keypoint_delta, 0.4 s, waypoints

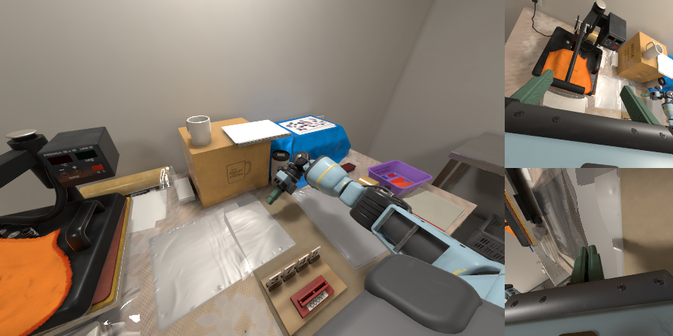R 71 490 490, -66 63 -41, 54 78 33, 2. L -472 -6 -55, -20 64 74, 86 -24 44, 110. Base. Head -29 34. Camera 574, 0 56 83, 100 0 0

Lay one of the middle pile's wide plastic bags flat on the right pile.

R456312471558569539561551540 L500500500
